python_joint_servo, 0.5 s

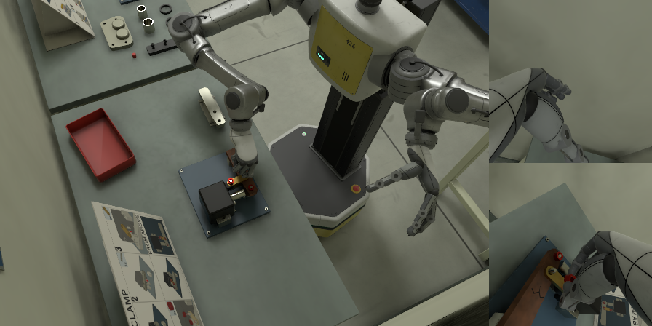R joints 68 36 -72 124 44 -64 21, 550 72 111, 32 -7 -94, 20 98 0, 4, tips 17 37 122, 19 65 123, 7 49 68, -11 46 60. L joints 91 122 -56 136 -112 91 -23, 447 480 441, 89 2 -45, 10 -98 15, 104, tips 9 10 133, 25 -112 135, 6 -113 135, -11 -113 131. Torso joints 716. Base. Camera 934 567 1282, -31 -38 -87, -80 60 3
right.servo_j([1.187, 0.627, -1.263, 2.156, 0.765, -1.119, 0.362])
right.gripper.move(0.004)
right.move_thumb(0.017, 0.037, 0.122)
right.move_index(0.019, 0.065, 0.123)
right.move_middle(0.007, 0.049, 0.068)
right.move_ring(-0.011, 0.046, 0.060)
left.servo_j([1.583, 2.121, -0.974, 2.377, -1.960, 1.582, -0.403])
left.gripper.move(0.104)
left.move_thumb(0.009, 0.010, 0.133)
left.move_index(0.025, -0.112, 0.135)
left.move_middle(0.006, -0.113, 0.135)
left.move_ring(-0.011, -0.113, 0.131)
torso.move(0.716)
base.move(0.000, 0.000, 0.000)

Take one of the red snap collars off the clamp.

right.servo_j([1.147, 0.797, -1.240, 2.048, 0.890, -0.933, 0.118])
right.gripper.move(0.000)
right.move_thumb(0.020, 0.063, 0.110)
right.move_index(0.024, 0.041, 0.108)
right.move_middle(0.007, 0.048, 0.068)
right.move_ring(-0.011, 0.046, 0.061)
left.servo_j([1.582, 2.123, -0.975, 2.376, -1.960, 1.580, -0.404])
